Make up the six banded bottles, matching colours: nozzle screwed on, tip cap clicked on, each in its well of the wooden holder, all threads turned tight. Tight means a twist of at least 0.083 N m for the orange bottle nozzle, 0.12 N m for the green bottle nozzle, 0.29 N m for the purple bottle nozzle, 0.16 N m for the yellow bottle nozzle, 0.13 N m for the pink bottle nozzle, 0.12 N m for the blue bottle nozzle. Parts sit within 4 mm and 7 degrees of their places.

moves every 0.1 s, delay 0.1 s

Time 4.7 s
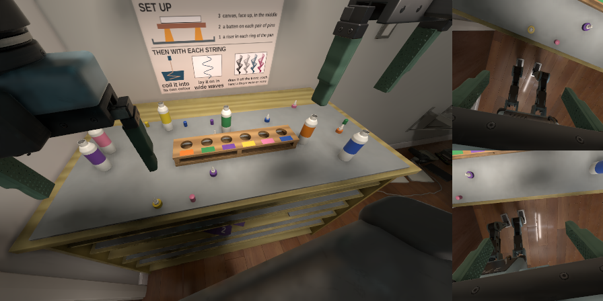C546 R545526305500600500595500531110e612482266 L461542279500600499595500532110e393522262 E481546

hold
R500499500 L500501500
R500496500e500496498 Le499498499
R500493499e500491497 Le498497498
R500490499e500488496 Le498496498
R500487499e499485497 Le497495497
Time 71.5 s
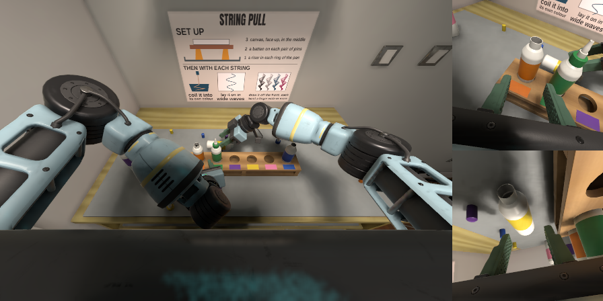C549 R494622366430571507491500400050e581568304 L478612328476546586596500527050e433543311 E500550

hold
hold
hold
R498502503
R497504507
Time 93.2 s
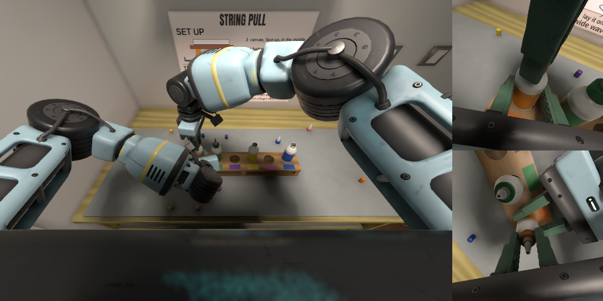C549 R474603344499600501483501401023e535524303 L474616344477545586596499526037e419553309 E500550

hold
hold
R500500500500500500510
R500500500500500500508
R500500500500499500500
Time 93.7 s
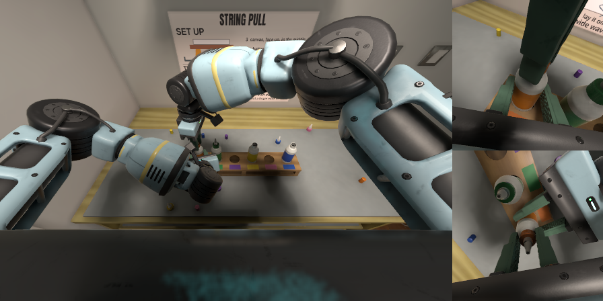C549 R474603344499600501483501401031e536524303 L474616344477545586596500526037e419553309 E500550

R499500500499482500500e503510503
R499500500499460500500
R500500500500448500500
R500500500501445501500
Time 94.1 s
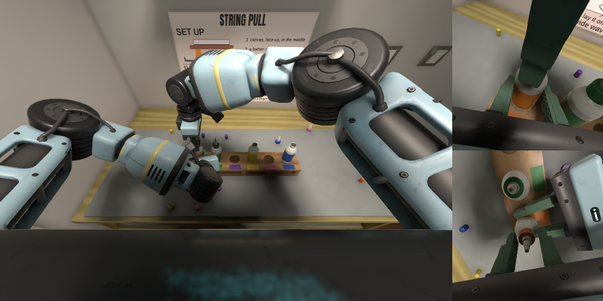C549 R474603344500600500511500401031e537527304 L474616344477545586597500526037e419553309 E500550

R499501500501444501500e502507503
R500501500501445501500
R500500500500445501500
R500499500500444501500e501505501
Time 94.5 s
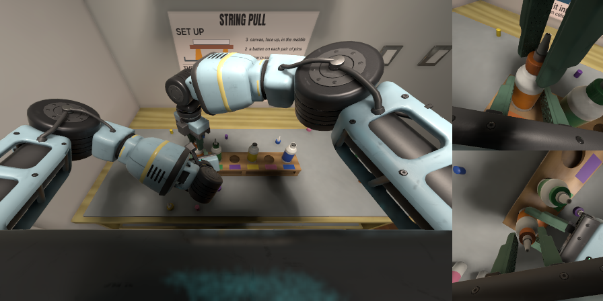C549 R474603344500600500581500441031e538531305 L474616344477545586597500526037e419553309 E500550

R500500500501444500500
R500500500501445501500
R500501500500445501500e502506502
R500500500500444501500
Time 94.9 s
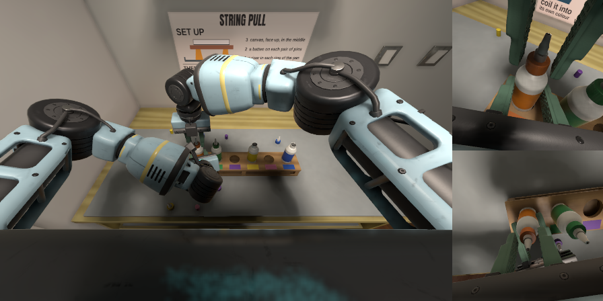C549 R474603344500600500598500520031e540534306 L474616344477545586597500526037e419553309 E500550

R500501500501444500500
R500501500501444500500e501504500
R500500500501444501500
R500499500500445501500e501503501
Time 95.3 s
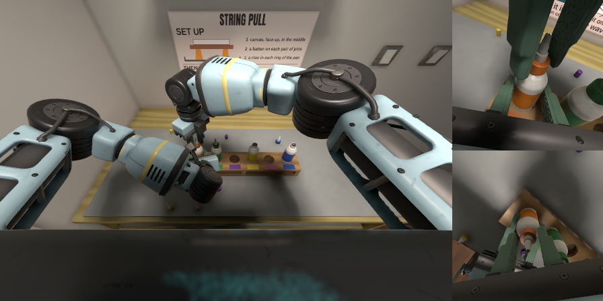C549 R474603344500600500551500586031e540536307 L474616344477545586597500526037e419553309 E500550

R500500500500444501500
R500500501501445501500e500503501
R500500501501444501500
R500500500501445500495
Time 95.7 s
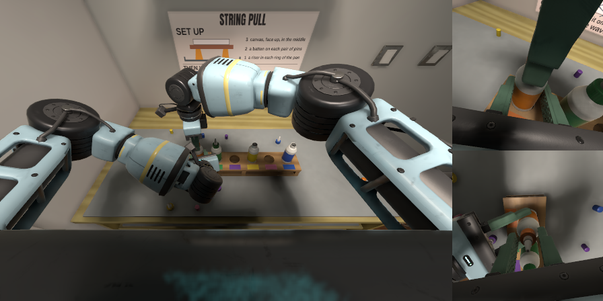C549 R474603344500600500471500596031e541537307 L474616344477545586597500526037e419553309 E500550

R501501500500461500500
R500500500500483500495e500499500
R500500501500496500495
hold
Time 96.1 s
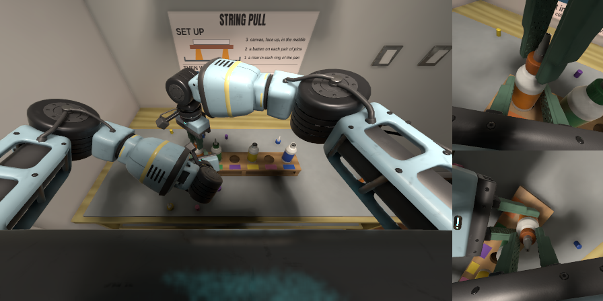C549 R474603344500600500425500566025e541539307 L474616344477545586596500526037e419553309 E500550

R500500500500500500495
hold
hold
R500500500500501500500
R500501500500516500500
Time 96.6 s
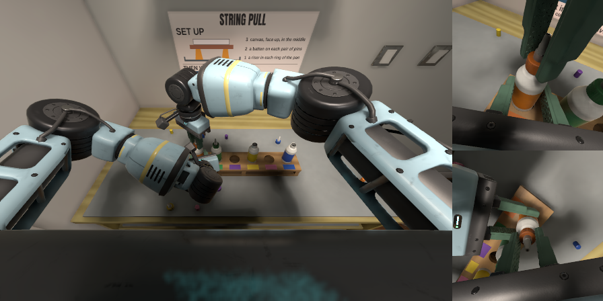C549 R474603344500600500424500565023e541538307 L474616344477545586597500526037e419553309 E500550

R500501500500537500500
R500501500500549500500e499496500
R500502500499551499500
R500502500499552499500
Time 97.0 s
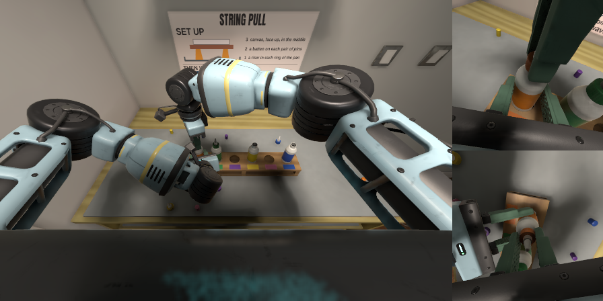C549 R474603344500600500469500595023e541538307 L474616344477545586597500526037e419553309 E500550

R500502500499553499500e498495499
R500502500499552499500
R500502500499552499500
R500502500499552499500e498496499
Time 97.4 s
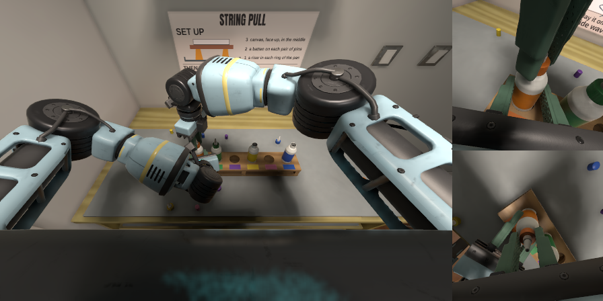C549 R474603344500600500545500589023e540536307 L474616344477545586596499526037e419553309 E500550

R500502499499553499500
R500502499499552499500
R500502500499551499500e498496499
R500502500499553499500
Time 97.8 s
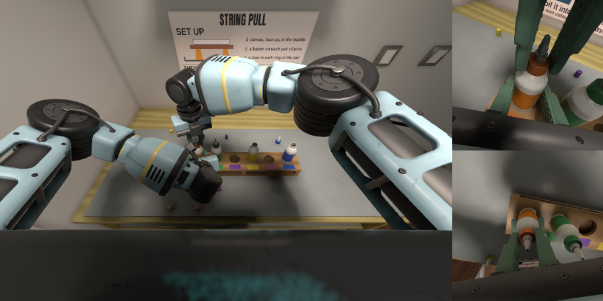C549 R474603344500600500595500532023e540534306 L474616344477545586596499526037e419553309 E500550

R500502499500552499500
R500502499500552499500e497494498
R500502500499552499500
R500502500499553499500e494495498
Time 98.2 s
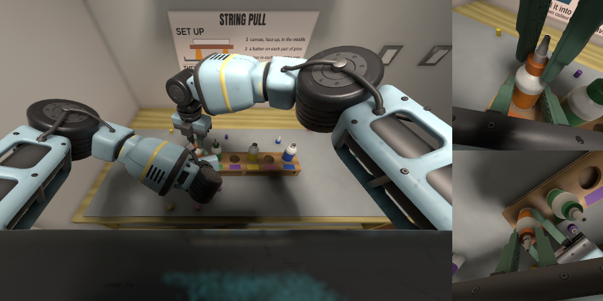C549 R474603344499600500590501456023e539532306 L474616344477545586596499526037e419553309 E500550

R500503499499552499500
R500503499499552499500e495494498
R500503499499551499500
R500503499499537499500
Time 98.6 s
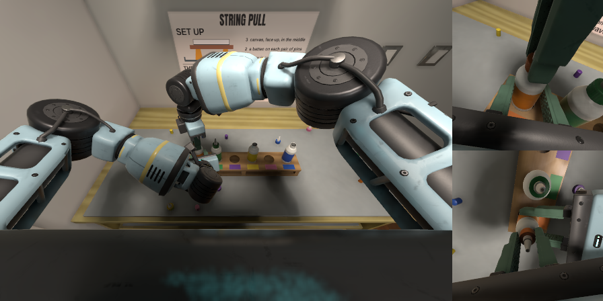C549 R474604344499600501533501405023e538529305 L474616344477545586597499526037e419553309 E500550

R500503499499516499500
hold
hold
R500500500500500500505
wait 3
R500500500500500500512 L500500500500499500513
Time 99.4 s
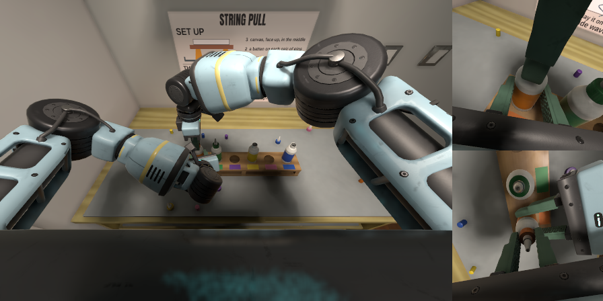C549 R474604344500600500510500400023e537528305 L474616344477545586597500526037e419553309 E500550

hold
hold
hold
R500499500 L500500499
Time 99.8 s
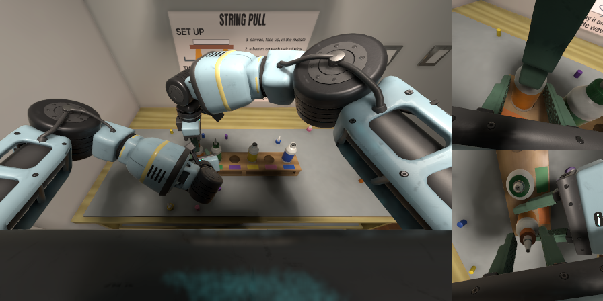C549 R474603344500600500510500400035e537528305 L474616344476545586596500527050e419553309 E500550

R500494500 L502498492e506494502
R501486500 L505496484e513487503
R504475501 L508492473e523480505
R508468504 L511487466e532473505
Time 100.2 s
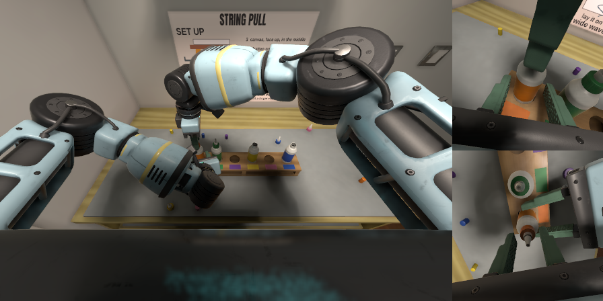C549 R474599344500600500510500400035e538527304 L476614339477545586596499526050e422551310 E500550

R520475512 L509477471e531461502
R531483521 L505464482e525447497
R536493524 L503458492e515441493
R534498521 L501459497e503452491
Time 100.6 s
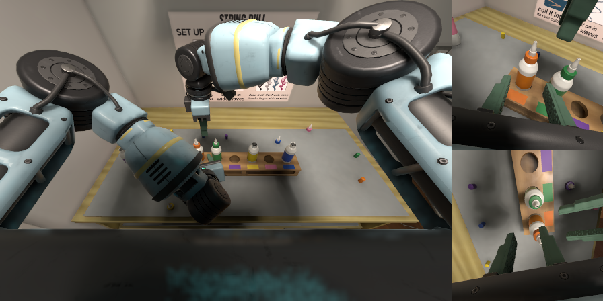C549 R484589351499600500510500400035e544521305 L478603329477545586597500526050e434534310 E500550

R525498516 L500467500e495469492
R515498510 L499479500e494483495
R507500505 L499491500
L500498500
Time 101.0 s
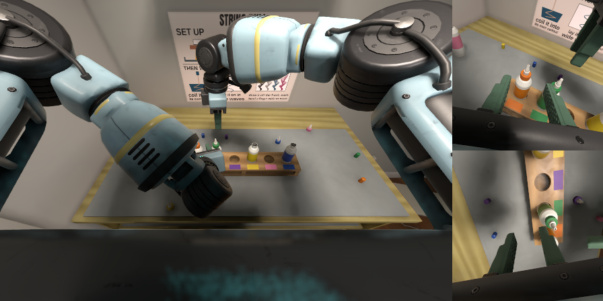C549 R494589356500600500510500400035e551521306 L478591328477545586596500526050e434519307 E500550

hold
hold
hold
B502497500
B505491500
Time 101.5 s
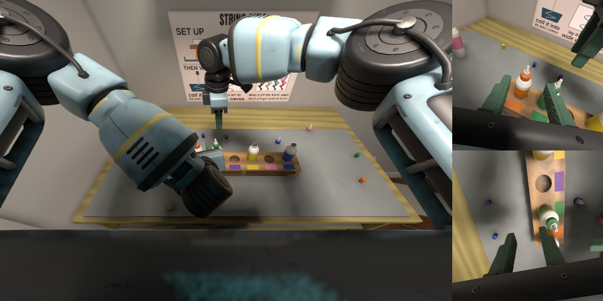C549 R494588356500600500510500400035e551521306 L478590328476545586596500526050e434518307 E500550

B509483500
B513477500
B516473500
B518469500
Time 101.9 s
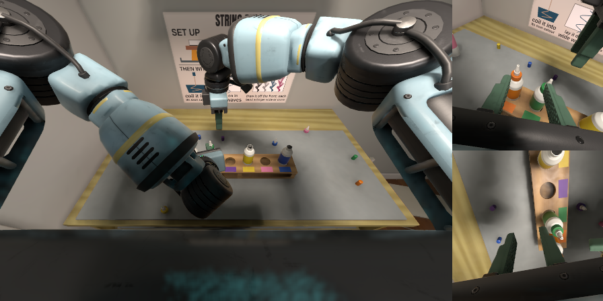C549 R494588356500600500510500400035e551521306 L479590328477545586596500526050e434518307 E500550

B519467500
B519466500
B519467500
B518468501
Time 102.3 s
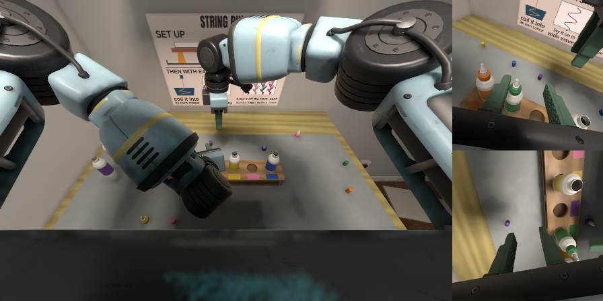C549 R494589356500600500510500400035e551521306 L478590328476545586596500526050e434518307 E500550

B516472501
B514476500
B510482500
B507488500
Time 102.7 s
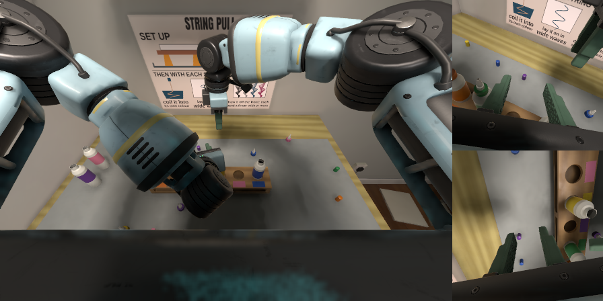C549 R494589356500600500510500400035e551521306 L478590328476545586596500527050e434518307 E500550

hold
hold
hold
hold
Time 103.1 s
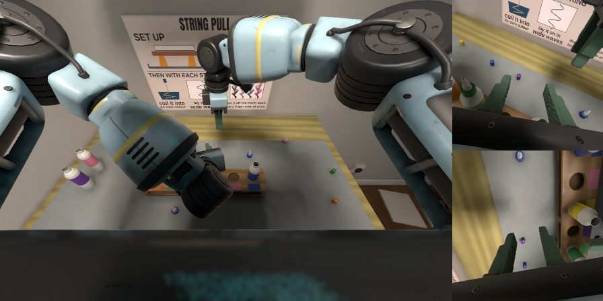C549 R494589356500600500510500400035e551521306 L478590328476545586596500527050e434518307 E500550

hold
hold
hold
hold
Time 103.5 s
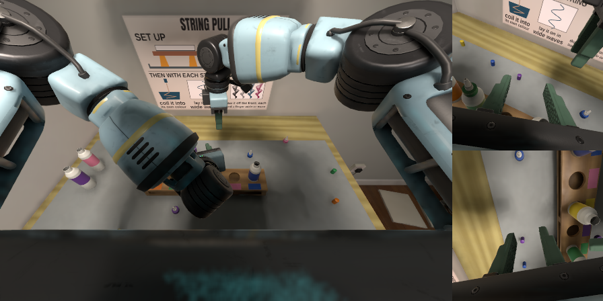C549 R494589356500600500510500400035e551521306 L478590328476545586596500526050e434518307 E500550

L493500499498500499500
L484500499496500499500
L472500498492500498500
L462501497489500497500
